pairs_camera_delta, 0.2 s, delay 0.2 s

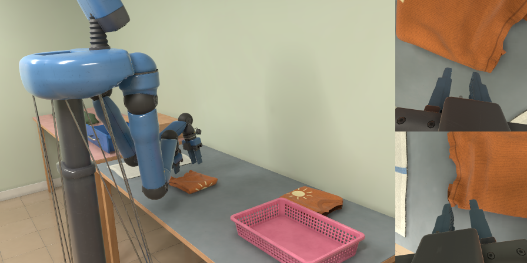R -115 184 1946, 5 70 72, 72 47 -51, 28. L -5 153 2038, 25 94 22, -73 3 69, 31. Base. Camera 759, -6 -97 -25

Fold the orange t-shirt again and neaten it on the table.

R: position x=+34 y=+10 z=-38 rotation rx=-6.9 ry=-1.3 rz=-8.6 grip=+5 | L: position x=+33 y=+12 z=-42 rotation rx=+3.5 ry=+3.6 rz=+4.0 grip=+3 | base forward=+0 left=+0 turn_left=+0.0
